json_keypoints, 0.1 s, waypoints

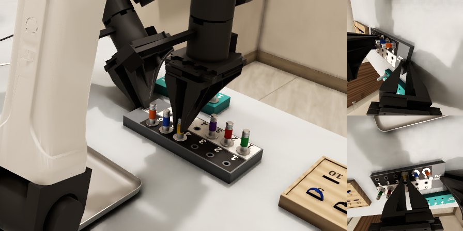R 349 -238 45, -2 0 -100, -1 100 0, 9. L 377 -133 22, -2 -69 -72, -3 72 -69, 15. Camera -74 -570 373, 67 55 -51, 66 -75 6
{"right": {"points": [350.9, -237.1, 165.0, 349.1, -252.1, 45.0, 348.9, -223.0, 44.9]}, "left": {"points": [379.0, -49.9, 108.6, 376.2, -120.1, 9.8, 377.1, -145.1, 33.6]}}

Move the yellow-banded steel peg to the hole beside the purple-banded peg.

{"right": {"points": [349.2, -238.7, 165.0, 349.1, -252.7, 45.0, 349.0, -224.5, 45.0]}, "left": {"points": [378.4, -49.7, 109.1, 375.7, -119.7, 10.3, 376.7, -144.1, 33.2]}}
